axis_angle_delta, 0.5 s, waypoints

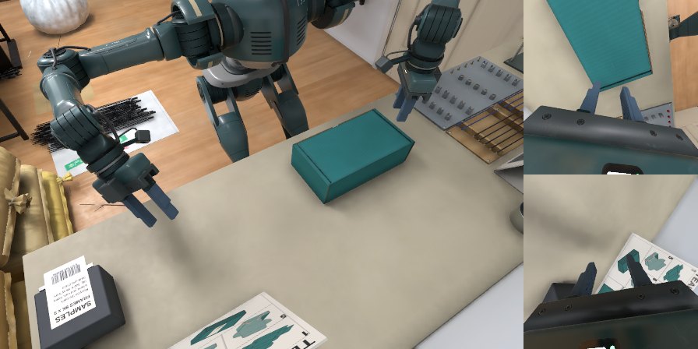R 459 -477 146, 57 27 -78, 46 69 57, 54. L 481 121 161, 0 0 -100, -82 57 0, 36. Base. Camera 819 -449 666, -53 29 -80, 50 87 -1

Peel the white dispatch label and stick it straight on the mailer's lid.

right position: -4.0 -9.4 -0.2; rotation: 0.48 -0.42 -0.77 24.8; gripper: 4.1
left position: 0.0 -0.1 0.0; rotation: 0.60 -0.33 0.73 0.3
base: 0.0 0.0 0.0
